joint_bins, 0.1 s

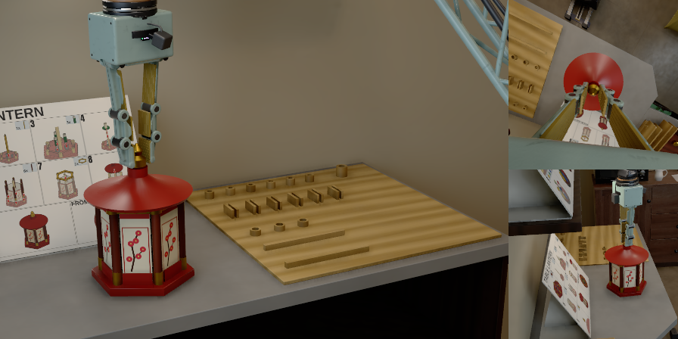R joints -29 35 78 0 66 -167, 782 423 243, 1 0 -100, -29 96 0, 28. Torso joints 13. Camera -580 852 675, 86 -41 -31, -44 -90 0

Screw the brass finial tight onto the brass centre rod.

128 128 128 128 128 159 0 128
